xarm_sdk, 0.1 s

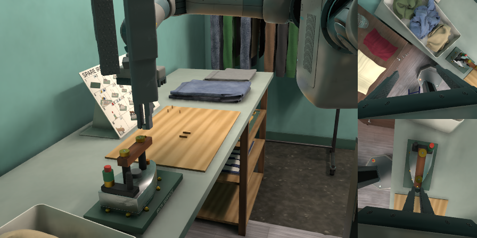R 543 -52 199, 0 0 -100, 96 -27 0, 15. L 444 480 470, 0 0 -100, 50 -86 0, 128. Base. Camera 338 870 565, 11 -93 -35, -99 -10 -4
right.set_servo_cartesian([543.0, -52.3, 199.4, -179.9, 0.1, 74.3])
right.set_gripper_position(98)
left.set_servo_cartesian([443.5, 480.3, 470.1, 179.9, 0.1, 30.2])
left.set_gripper_position(850)
base.move(0.0, 0.0, 0.0)

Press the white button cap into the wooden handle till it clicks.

right.set_servo_cartesian([543.0, -52.8, 199.5, -179.9, 0.1, 74.3])
right.set_gripper_position(1)
left.set_servo_cartesian([443.4, 480.2, 470.2, 179.9, 0.1, 30.2])
